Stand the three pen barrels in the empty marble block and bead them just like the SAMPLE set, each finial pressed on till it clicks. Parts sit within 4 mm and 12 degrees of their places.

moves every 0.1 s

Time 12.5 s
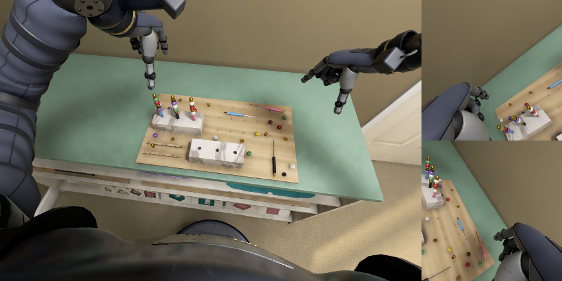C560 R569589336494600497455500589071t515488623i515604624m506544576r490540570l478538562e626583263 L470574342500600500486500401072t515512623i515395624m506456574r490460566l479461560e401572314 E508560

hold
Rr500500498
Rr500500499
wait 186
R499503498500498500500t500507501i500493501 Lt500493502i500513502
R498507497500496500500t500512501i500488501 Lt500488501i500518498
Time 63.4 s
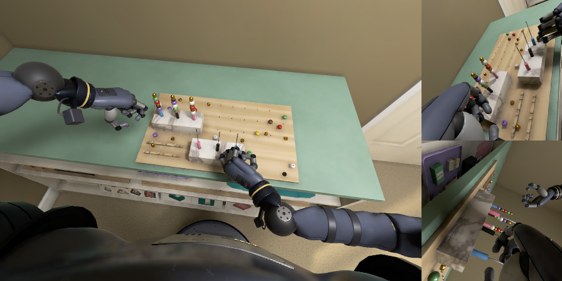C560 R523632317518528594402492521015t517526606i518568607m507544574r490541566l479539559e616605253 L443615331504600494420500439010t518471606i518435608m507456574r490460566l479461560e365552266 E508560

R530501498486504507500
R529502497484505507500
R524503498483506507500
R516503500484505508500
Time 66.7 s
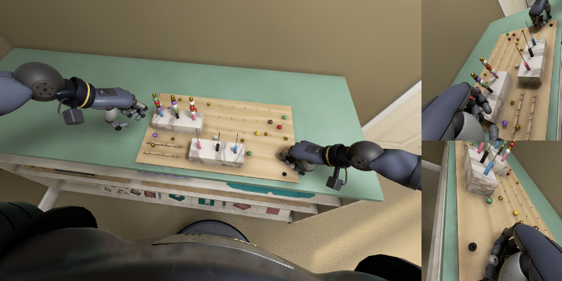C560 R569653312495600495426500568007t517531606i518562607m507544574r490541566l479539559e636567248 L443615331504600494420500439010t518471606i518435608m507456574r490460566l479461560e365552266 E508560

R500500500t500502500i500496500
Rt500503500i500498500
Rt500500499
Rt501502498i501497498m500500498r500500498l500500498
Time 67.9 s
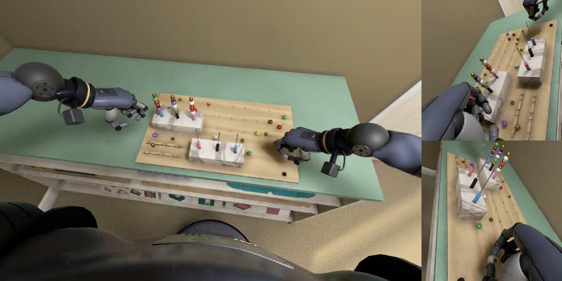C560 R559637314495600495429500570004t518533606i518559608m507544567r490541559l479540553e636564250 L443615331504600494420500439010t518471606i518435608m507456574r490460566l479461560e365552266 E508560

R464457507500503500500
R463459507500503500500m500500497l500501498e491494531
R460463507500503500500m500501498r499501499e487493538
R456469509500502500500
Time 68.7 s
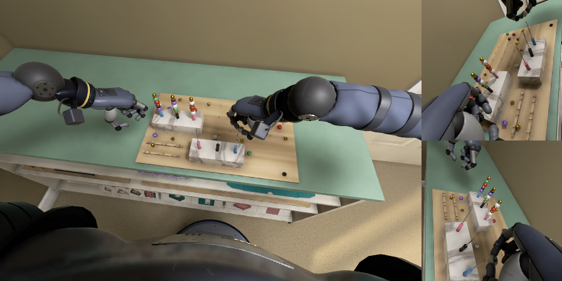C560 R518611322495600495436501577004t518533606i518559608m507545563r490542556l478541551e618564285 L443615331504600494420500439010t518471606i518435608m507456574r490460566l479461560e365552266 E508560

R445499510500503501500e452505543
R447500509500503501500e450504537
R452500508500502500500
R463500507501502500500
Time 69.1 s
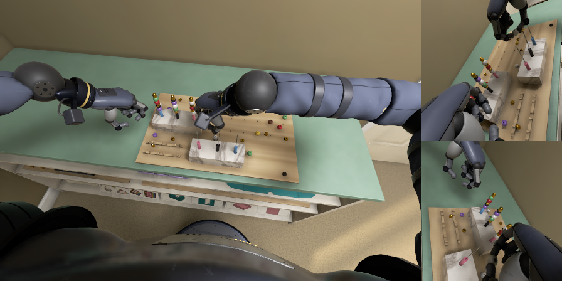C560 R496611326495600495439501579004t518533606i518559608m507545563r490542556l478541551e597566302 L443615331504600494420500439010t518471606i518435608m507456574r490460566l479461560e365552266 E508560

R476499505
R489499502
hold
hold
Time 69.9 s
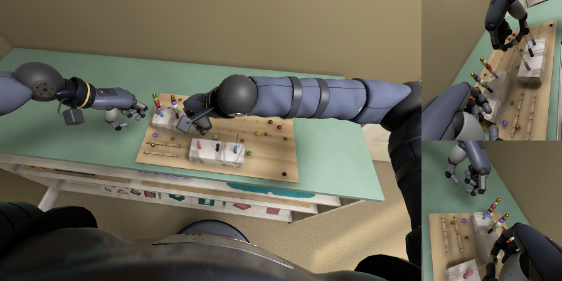C560 R490613326494600496439500579004t518533606i518559608m507545563r490542556l478541551e589568305 L443615331504600494420500439010t518471606i518435608m507456574r490460566l479461560e365552266 E508560

R499508499
R501508500
R501508499
R501514498
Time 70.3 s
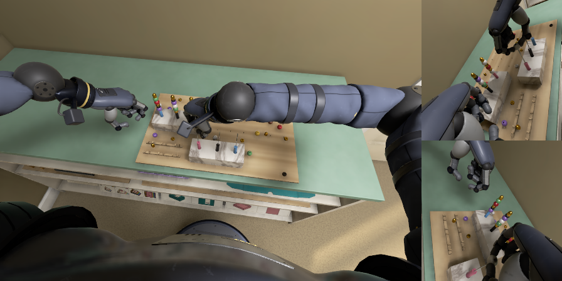C560 R490617326494600496439500579004t518533606i518559608m507545563r490542556l478541551e589570305 L443615331504600494420500439010t518471606i518435608m507456574r490460566l479461560e365552266 E508560

R501522498
R501526498
R501526498e500512496
R502524498
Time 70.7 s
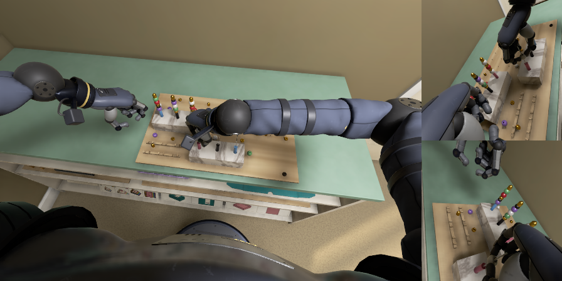C560 R490628325494600496439500579004t518533606i518559608m507545563r490542556l478541551e589576303 L443615331504600494420500439010t518471606i518435608m507456574r490460566l479461560e365552266 E508560

R501519498
R500511499
hold
R500500500
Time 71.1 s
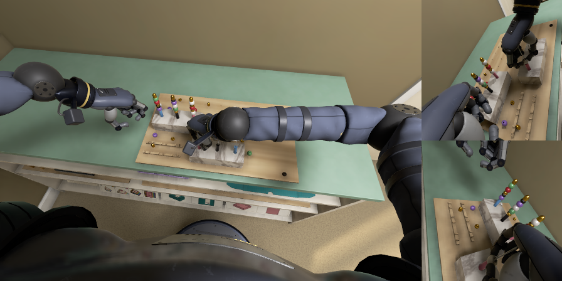C560 R490632325494600496439500579004t518533606i518559608m507545563r490542556l478541551e589579302 L443615331504600494420500439010t518471606i518435608m507456574r490460566l479461560e365552266 E508560

hold
Rt501504498i501495498r500501500
Rt500501499i500498499
Rt500499500i500501500r500499500
Rt500498500i500502500r500499500
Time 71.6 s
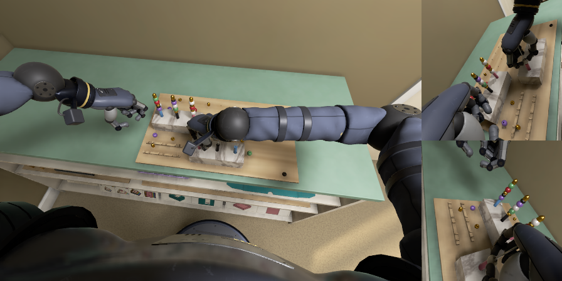C560 R491632325494600496439500579005t518533606i518560608m507545563r490542556l478541551e589579302 L443615331504600494420500439010t518471606i518435608m507456574r490460566l479461560e365552266 E508560

Rt500496501i500503499
Rt500495500i500504499
Ri499505500m500499505r500500503l500500503
Rm500498507r500499504l500499503
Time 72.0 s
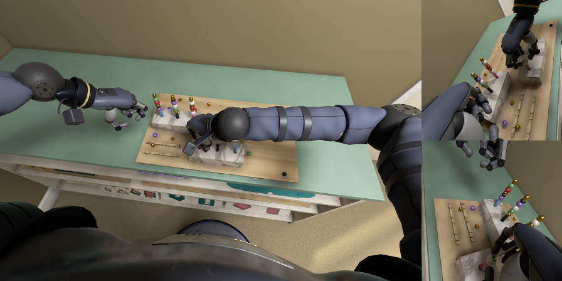C560 R491632325494600496439500579013t518527606i518565607m507544564r490542557l478541552e589579302 L443615331504600494420500439010t518471606i518435608m507456574r490460566l479461560e365552266 E508560

Rm500498507r500499507l501498506
Rm500500506l500499503
Rr500500504l500500503
R502497501l500500502
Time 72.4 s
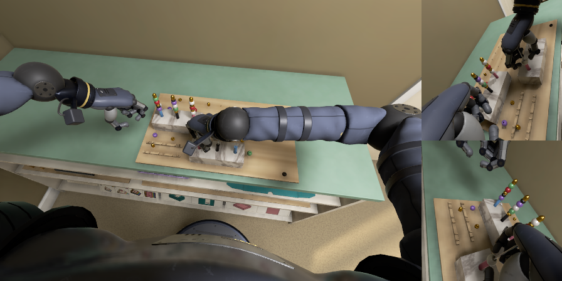C560 R491632325494600496439500579013t518527606i517567608m507543573r490540564l478540557e589579302 L443615331504600494420500439010t518471606i518435608m507456574r490460566l479461560e365552266 E508560

R504494502m499500501r500500502
R505491504
R506488504m500500501l501500501
R507482504
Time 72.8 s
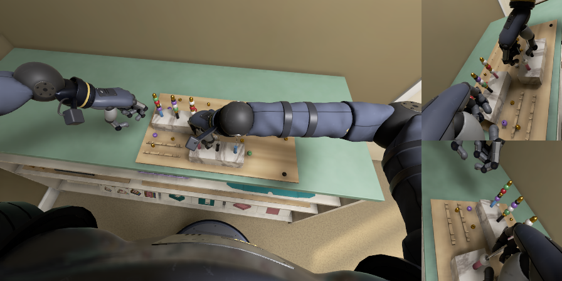C560 R493629326494600496439500579013t518527606i517567608m506543574r490540566l478540559e591577302 L443615331504600494420500439010t518471606i518435608m507456574r490460566l479461560e365552266 E508560

R509476503500499500500
R514466505500498500500
R520461507500497500500e520469497
R532470510500496500500
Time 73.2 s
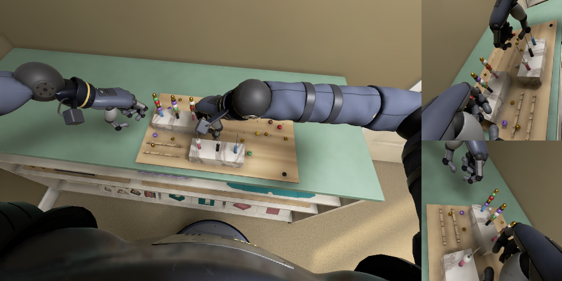C560 R499615328494600496437499578013t518527606i517567608m506543574r490540566l479540559e598567301 L443615331504600494420500439010t518471606i518435608m507456574r490460566l479461560e365552266 E508560

R541487513499495500500
R545507514499495500500
R543523514500496500500
R537533512500496500500
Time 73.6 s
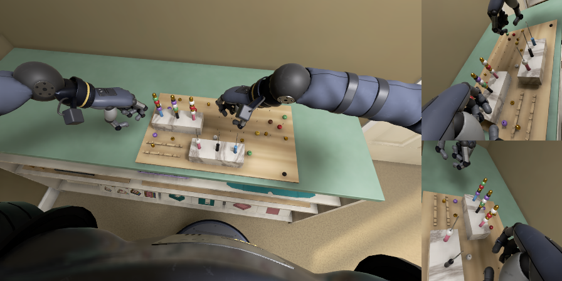C560 R514614333495600495432500574013t518527606i517567608m506543574r490540566l479540559e612565291 L443615331504600494420500439010t518471606i518435608m507456574r490460566l479461560e365552266 E508560

R531537510500496500500
R524539507500497500500
R517540505500498500500e504513491
R510541503500498500500e499513496
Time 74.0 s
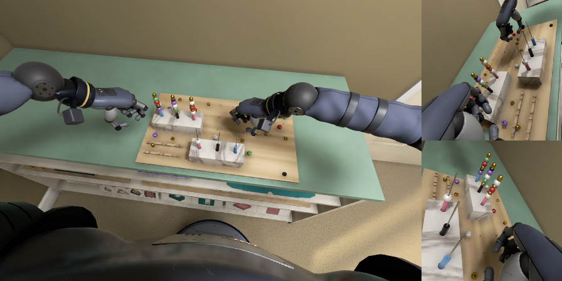C560 R527633337495600495428500570013t518527606i517567608m506543574r490540566l479540559e616571285 L443615331504600494421500439010t518471606i518435608m507456574r490460566l479461560e365552266 E508560

R506539502500498500500
R502532500
R500522500501499500500
R500511500
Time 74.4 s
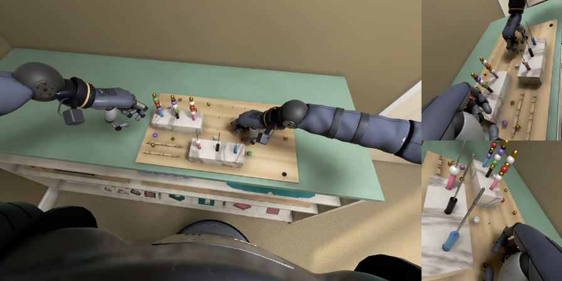C560 R529647338495600495427500568013t518527606i517567608m506543574r490540566l479540559e615577284 L443615331504600494421500439010t518471606i518435608m507456574r490460566l479461560e365552266 E508560

hold
hold
hold
hold
R500504500
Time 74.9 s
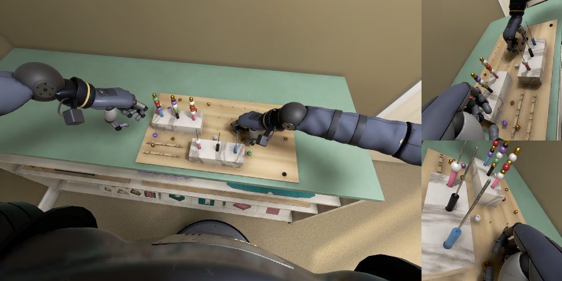C560 R529648338495600495427500568013t518527606i517567608m506543574r490540566l479540559e615577284 L443615331504600494420500439010t518471606i518435608m507456574r490460566l479461560e365552266 E508560

R500509500
R500511500
R500511500t500504500i501496500
R500509500t500505500i501495500
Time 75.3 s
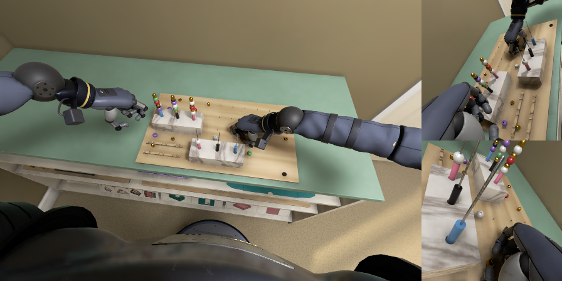C560 R529653338495600495427500568010t518529606i518565608m506543574r490540566l479540559e614579284 L443615331504600494420500439010t518471606i518435608m507456574r490460566l479461560e365552266 E508560

R500507500i501495500
R500505500i500495500
Rt499502500i500495500
Ri500495500
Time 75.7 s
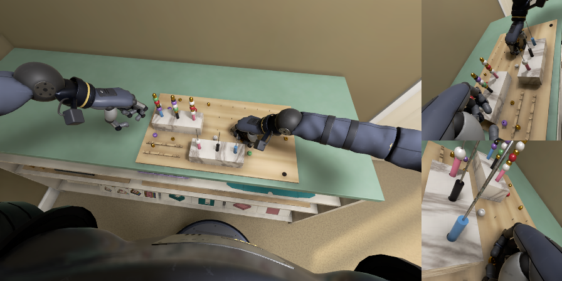C560 R529654338495600495427499568004t517532606i518559608m506543574r490540566l479540559e613580284 L443615331504600494420500439010t518471606i518435608m507456574r490460566l479461560e365552266 E508560

Rt500503500i501495500
Rt500500499i500499499
Rt501502498i501498498m500500498r500500498l500500499
R501499499t501505497i501495497m500500497r500500497l500500497
R500493500m500500497r500500497
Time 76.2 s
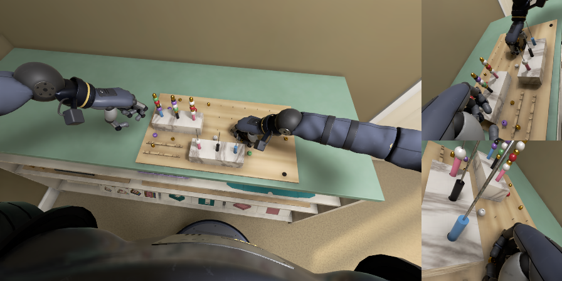C560 R529654338495600495427500568002t518534606i519558607m506543572r490540564l479540558e614580283 L443615331504600494420500439010t518471606i518435608m507456574r490460566l479461560e365552266 E508560

R499485500t500505498i501494497m500500497r500500497l501500498
R496479499500501499500t500505498i501493497m500500497r500500497l501501498
R493474498m500500497r500500497l501501498
R488467497499502500500m500500497r500500497l500500498e500486507
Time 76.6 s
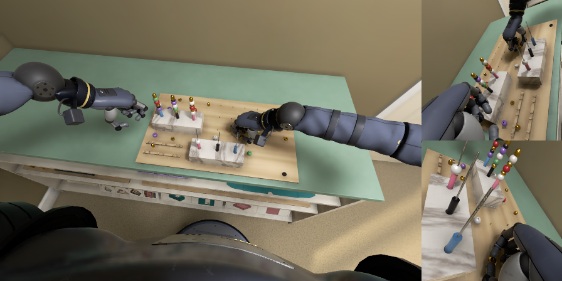C560 R527646338496600495427500569001t518534606i519557608m507543569r490540561l479540555e614577284 L443615331504600494420500439010t518471606i518435608m507456574r490460566l479461560e365552266 E508560

R484459495499504500500m500500497r500501497l500500498e498484509
R481454494500504500500e497483510
R481452494500504500500m500500497r500501498l500501498e494482512
R480452494500504500500e492481514
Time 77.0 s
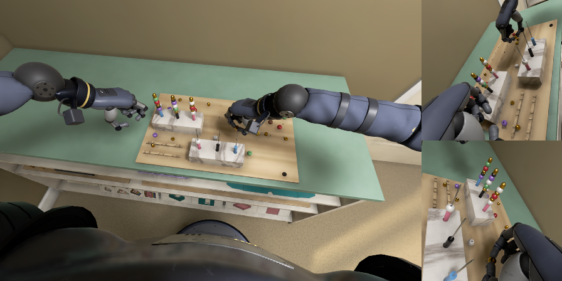C560 R520627335495600495432500573001t518534606i519557608m507543565r490541558l479541552e613570289 L443615331504600494420500439010t518471606i518435608m507456574r490460566l479461560e365552266 E508560

R478455493500504500500
R469468491500504500500m500501499r499501499l500501499
R459483488499504500500
R455494486499503500500
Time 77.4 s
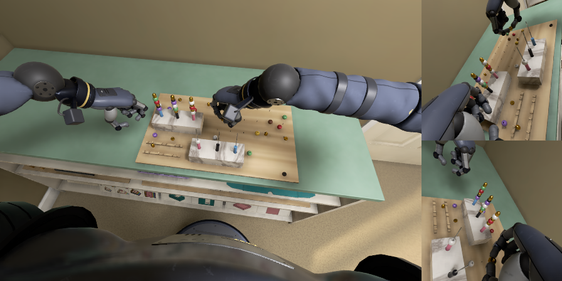C560 R507612331495600495436500577002t518534606i519557608m507544563r490542556l478542551e604566297 L443615331504600494420500439010t518471606i518435608m507456574r490460566l479461560e364552267 E508560

R458498487500503500500
R468500490500503500500e471502516
R479500493500502500500
R491499497
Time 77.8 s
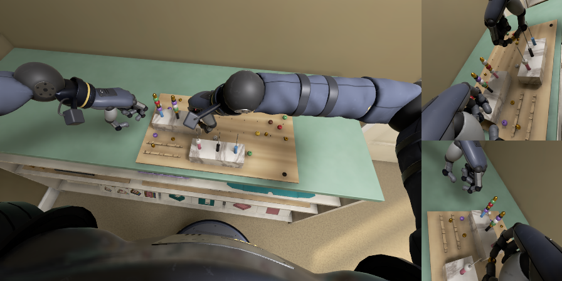C560 R492612327495600495439501579002t518534606i519557608m507544563r490542556l478542551e591567305 L443615331504600494420500439010t518471606i518435608m507456574r490460566l479461560e365552266 E508560

R498500499
hold
hold
R499499502
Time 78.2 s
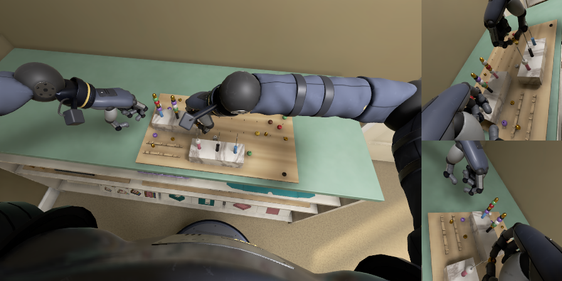C560 R492612327495600495439501580002t518534606i519557608m507544563r490542556l478542551e590567305 L443615331504600494420500439010t518471606i518435608m507456574r490460566l479461560e365552266 E508560

R499497505
R499496506
R499496505
R499497503
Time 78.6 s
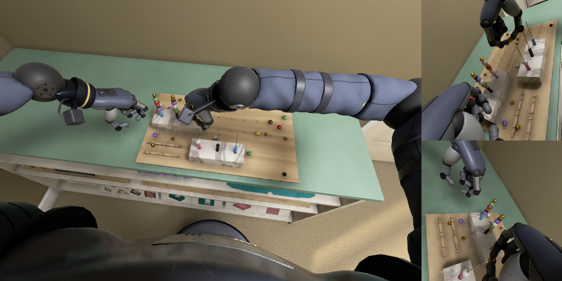C560 R491611329495600495439501579002t518534606i519557608m507544563r490542556l478542551e590566305 L443615331504600494420500439010t518471606i518435608m507456574r490460566l479461560e365552266 E508560

hold
R500500500
hold
R500501499
R498505495
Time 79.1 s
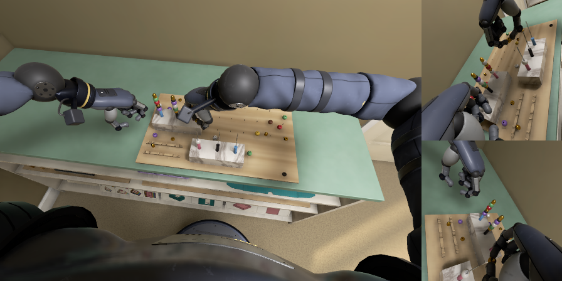C560 R491611329495600495439500580002t518534606i519557608m507544563r490542556l478542551e590566305 L443615331504600494420500439010t518471606i518435608m507456574r490460566l479461560e365552266 E508560

R497509492
R497511492
R498510494
R499508496
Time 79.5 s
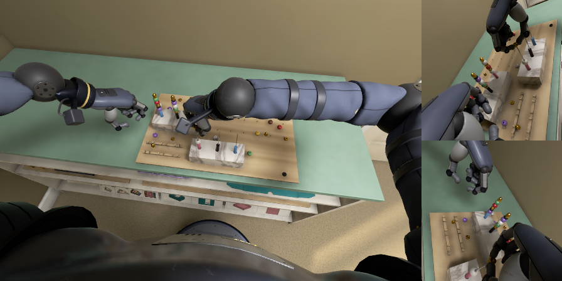C560 R490615326495600495439501580002t518534606i519557608m507544563r490542556l478542551e589569305 L443615331504600494420500439010t518471606i518435608m507456574r490460566l479461560e365552266 E508560

R500507499
R501509499
R501513499
R501519498
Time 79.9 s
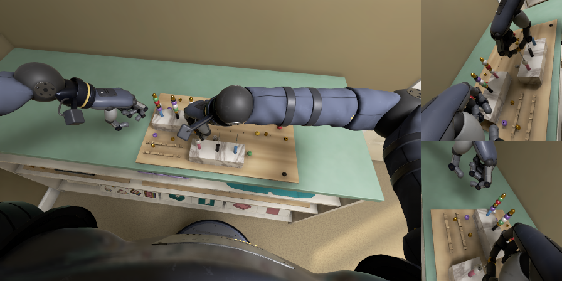C560 R490619326495600495439500579002t518534606i519557608m507544563r490542556l478542551e589572305 L443615331504600494420500439010t518471606i518435608m507456574r490460566l479461560e365552266 E508560

R502523498e501512496
R502522498e502510496
R502519498e501508497
R501511499e501506498
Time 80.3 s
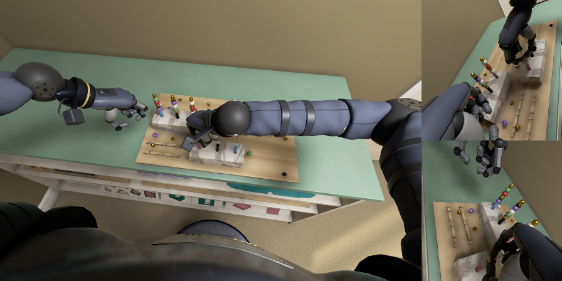C560 R490629325495600495439501579002t518534606i519557608m507544563r490542556l478542551e589576303 L443615331504600494420500439010t518471606i518435608m507456574r490460566l479461560e365552266 E508560

hold
Rt500504499i501493496r500501499
hold
hold
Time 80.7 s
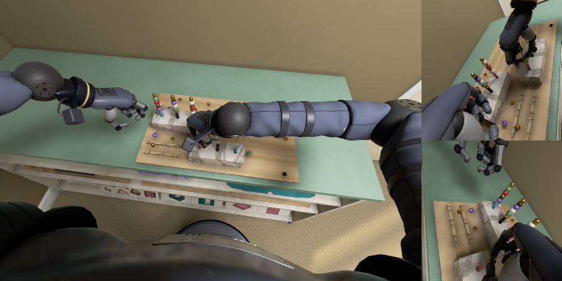C560 R491629325495600495439500580002t518534607i518557608m507544563r490543556l478542551e589577303 L443615331504600494420500439010t518471606i518435608m507456574r490460566l479461560e365552266 E508560

Ri501494496
Rt500502499i500498499
Rt500499500i500501500
Rt500498500i500502500
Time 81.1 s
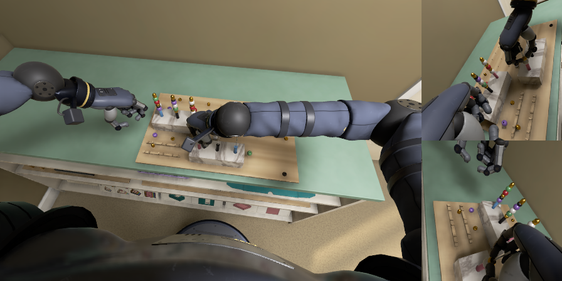C560 R491629325495600495439500580004t518533607i518558608m507544563r490543556l478542551e589577303 L443615331504600494420500439010t518471606i518435608m507456574r490460566l479461560e365552266 E508560

Rt500496500i500503500
Rt500496500i499504500
Ri499506500m500499505r500499502l500499501
Rm500499507r500498506l501498505
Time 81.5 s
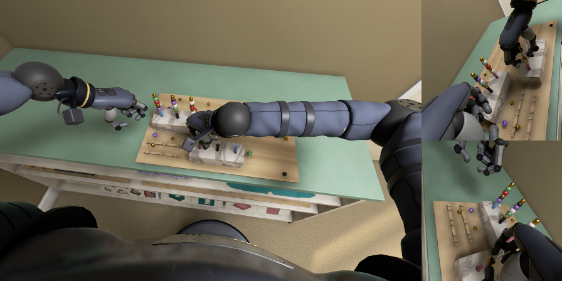C560 R491629325495600495439500580010t518529607i518564608m507544566r490542557l478541551e589577303 L443615331504600494420500439010t518471606i518435608m507456574r490460566l479461560e365552266 E508560

Rm500499507r500499505l500498504
Rm500500506r500499503l501498505
Rr500498503l501499504
R501497501r500498503l501499504
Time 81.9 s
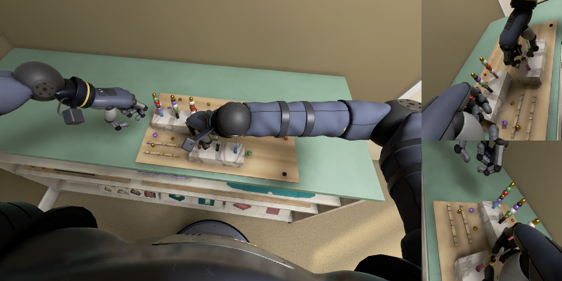C560 R491629325495600495439501579011t518528607i517565608m507543573r490540563l479539558e589577303 L443615331504600494420500439010t518471606i518435608m507456574r490460566l479461560e365552266 E508560

R503494502m500500501r500500502l500500502
R506491504r500500502l500500501
R506489506t499498500i500503500
R502486512500497500500r500501502
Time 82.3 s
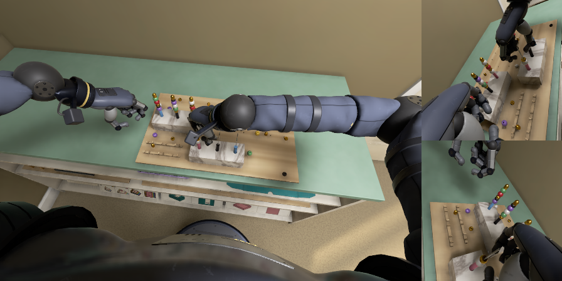C560 R492625327495600495439500579013t517527607i517567608m507543574r490539565l479539559e591574303 L443615331504600494420500439010t518471606i518435608m507456574r490460566l479461560e365552266 E508560

R498483521500493500500r500501501
R494477531500489500500
R492471539501486500500
R491472545501484501500
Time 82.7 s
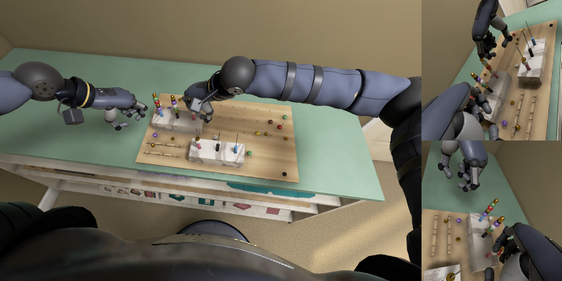C560 R490614341496600495426500567014t517526607i517568608m507543574r490540566l479539559e589566306 L443615331504600494421500439010t518471606i518435608m507456574r490460566l479461560e365552266 E508560

R491480548500484501500
R492498544500488500500
R493517538501492500500e476509506
R494531529e479515503
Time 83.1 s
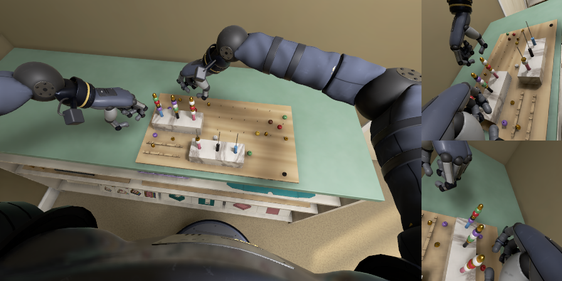C560 R487616360496600494416500554014t517526607i517568608m507543574r490540566l479539559e579565309 L443615331504600494421500439010t518471606i518435608m507456574r490460566l479461560e365552266 E508560

R496539522e481520501
R497543519e481523499
R497543518e480523498
R497543517e478523497
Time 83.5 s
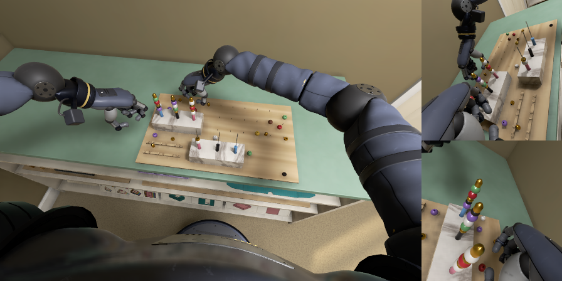C560 R485634368496600494416500554014t517526607i517568608m507543574r490540566l479539559e570574310 L443615331504600494420500439010t518471606i518435608m507456574r490460566l479461560e365552266 E508560

R497542516e476522496
R498533514
R498523510
R499512505
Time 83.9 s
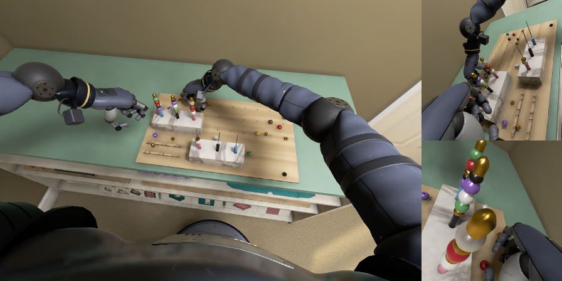C560 R484647373496600494416500554014t517526607i517568608m507543574r490540566l479539559e560581308 L443615331504600494421500439010t518471606i518435608m507456574r490460566l479461560e365552266 E508560

R500504501
hold
R500500499500500500500
R500500500
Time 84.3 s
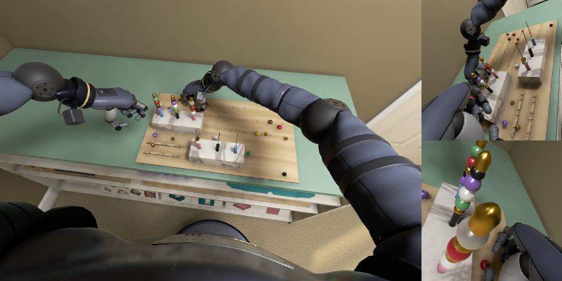C560 R484647374496600494416500554014t517526607i517568608m507543574r490540566l479539559e559582308 L443615331504600494420500439010t518471606i518435608m507456574r490460566l479461560e365552266 E508560

R500504500
R500508499
R500511499
R501510500t500504500i500496500
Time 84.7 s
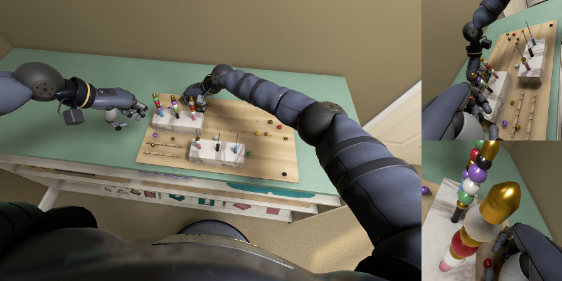C560 R484651373496600494416500554014t517527607i517568608m507543574r490540566l479539559e558584307 L443615331504600494420500439010t518471606i518435608m507456574r490460566l479461560e365552266 E508560

R501510500t500505500i500494500
R500508500
R500505500i501494500
Ri501494500
